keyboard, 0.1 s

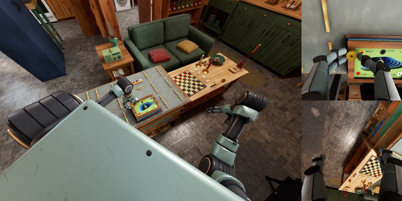R 427 580 243, 8 99 13, -85 0 53, 126, tips 0 -75 146, 12 74 147, -12 74 147. L -145 672 372, 0 100 -1, 90 0 44, 24, tips 0 21 146, 12 -20 147, -12 -21 147. Base. Head 32 58. Camera 757, 0 85 53, 100 0 0

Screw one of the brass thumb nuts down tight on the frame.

L> x10 thumb 0 -2 0 index 0 2 0 middle 0 2 0
